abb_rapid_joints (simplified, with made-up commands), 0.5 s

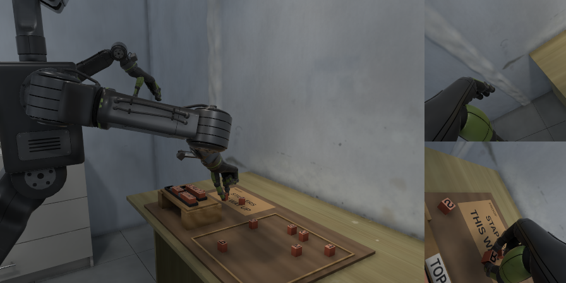R joints 76 25 -103 90 35 -50 56, 557 -45 53, 14 -12 -98, 86 50 6, 9, tips 15 29 124, 15 61 125, 7 44 69, -10 40 61, -21 40 55. L joints 84 79 -56 106 78 -85 30, 462 419 354, -1 0 -100, -100 -9 1, 96, tips 15 12 123, 21 -106 124, 4 -106 125, -13 -107 122, -28 -104 102. Torso joints 406. Base. Camera -33 -952 462, 50 84 -20, 86 -52 -1
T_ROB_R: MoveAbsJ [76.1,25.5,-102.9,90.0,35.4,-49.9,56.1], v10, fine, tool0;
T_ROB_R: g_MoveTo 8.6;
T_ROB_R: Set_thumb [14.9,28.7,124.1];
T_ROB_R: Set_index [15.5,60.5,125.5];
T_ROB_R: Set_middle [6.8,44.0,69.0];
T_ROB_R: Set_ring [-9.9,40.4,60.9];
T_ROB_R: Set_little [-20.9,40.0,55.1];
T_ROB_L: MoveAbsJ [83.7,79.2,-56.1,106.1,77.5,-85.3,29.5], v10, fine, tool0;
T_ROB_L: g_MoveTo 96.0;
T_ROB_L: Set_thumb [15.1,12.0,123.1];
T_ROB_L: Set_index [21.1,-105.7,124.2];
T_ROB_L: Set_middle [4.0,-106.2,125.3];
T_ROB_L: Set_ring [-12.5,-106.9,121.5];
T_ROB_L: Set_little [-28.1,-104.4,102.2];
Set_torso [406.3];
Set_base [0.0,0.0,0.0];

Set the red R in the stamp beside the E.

T_ROB_R: MoveAbsJ [88.0,28.8,-111.9,92.7,64.2,-31.1,18.0], v100, fine, tool0;
T_ROB_R: g_MoveTo 0.0;
T_ROB_R: Set_thumb [15.9,40.0,121.2];
T_ROB_R: Set_index [17.0,50.3,122.4];
T_ROB_R: Set_middle [6.9,44.1,63.8];
T_ROB_R: Set_ring [-9.8,41.4,57.1];
T_ROB_R: Set_little [-21.4,41.2,51.5];
T_ROB_L: MoveAbsJ [83.9,79.1,-56.0,105.9,77.6,-85.6,29.4], v10, fine, tool0;
Set_torso [404.7];
